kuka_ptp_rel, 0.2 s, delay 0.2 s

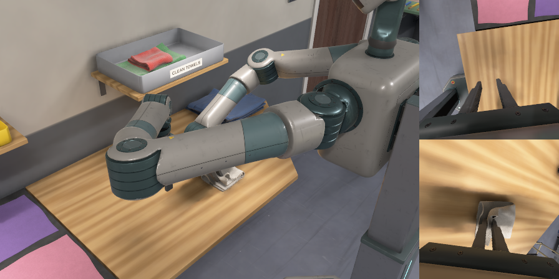R joints 78 -15 -118 71 -94 87 -90, 505 97 32, 0 -40 -92, 0 -92 40, 14. L joints 96 73 -106 125 85 -81 -37, 459 397 213, 0 0 -100, 100 0 0, 43. Torso joints 807. Base. Camera -295 1004 1015, 56 -61 -56, -73 -68 0

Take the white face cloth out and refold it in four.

R: PTP_REL {A1 -0.07, A2 -0.34, A3 0.04, A4 -0.41, A5 0.08, A6 0.11, A7 -0.08}
R: GRIP(28.1)
